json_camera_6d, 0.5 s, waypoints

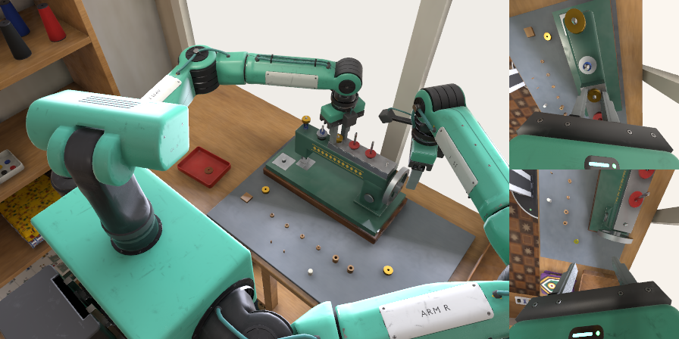R 372 6 927, 6 64 77, 32 -74 59, 68. L 240 -94 1126, 6 64 76, 90 -36 24, 26. Base. Camera 1068, -6 -64 -76
{"right": {"position": [0.372, 0.006, 0.927], "rotation": [-0.944, -0.209, 0.255, 0.323, -0.739, 0.591], "gripper": 0.068}, "left": {"position": [0.240, -0.094, 1.126], "rotation": [-0.430, -0.674, 0.601, 0.901, -0.362, 0.239], "gripper": 0.026}, "base": [0.000, 0.000, 0.000]}

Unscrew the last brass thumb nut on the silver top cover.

{"right": {"position": [0.373, 0.006, 0.927], "rotation": [-0.944, -0.209, 0.255, 0.323, -0.738, 0.592], "gripper": 0.068}, "left": {"position": [0.240, -0.094, 1.127], "rotation": [-0.681, -0.533, 0.502, 0.730, -0.546, 0.410], "gripper": 0.000}, "base": [0.000, 0.000, 0.000]}
